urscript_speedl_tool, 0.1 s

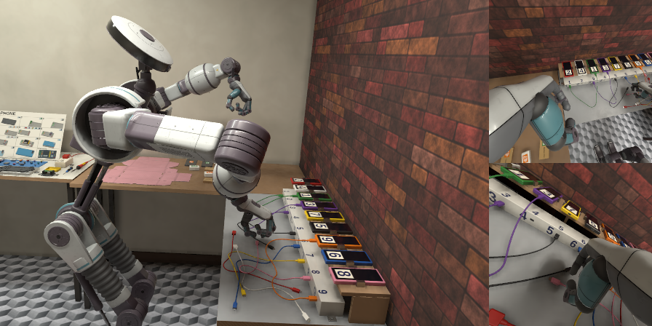R 96 666 1282, 5 100 0, 100 -5 -7, 4, tips 24 41 134, 26 75 136, 9 54 92. L -28 288 1849, -33 81 -49, -90 -42 -8, 9, tips 24 -37 133, 26 -80 135, 9 -54 93. Base. Camera 707, 2 28 96, 100 -6 0

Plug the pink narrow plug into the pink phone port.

speedl(in_tool([-0.021, -0.003, 0.037, -0.11, 0.00, 0.11]), a=5) # right
rq_move(246) # right
set_thumb([0.000, 0.000, 0.000]) # right
set_index([0.000, 0.000, 0.000]) # right
set_middle([0.000, 0.000, 0.000]) # right
speedl(in_tool([0.000, 0.000, 0.000, 0.00, 0.00, 0.00]), a=5) # left
rq_move(236) # left
set_thumb([0.000, 0.000, 0.000]) # left
set_index([0.000, 0.000, 0.000]) # left
set_middle([0.000, 0.000, 0.000]) # left
set_base([0.000, 0.000, 0.00])
